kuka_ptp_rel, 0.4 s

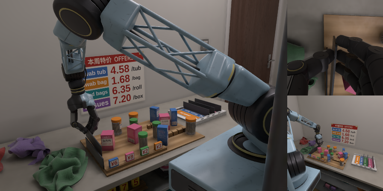R joints -57 55 -57 94 46 60 82, 728 220 90, -1 -9 -100, -10 -99 9, 0, tips 0 -12 176, 30 10 178, 0 9 179, -30 9 178. Torso joints 499. Camera -156 552 499, 76 -58 -28, -61 -79 -4

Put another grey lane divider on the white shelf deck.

PTP_REL {A1 2.08, A2 -8.43, A3 -1.02, A4 2.93, A5 -6.59, A6 1.28, A7 -17.95}
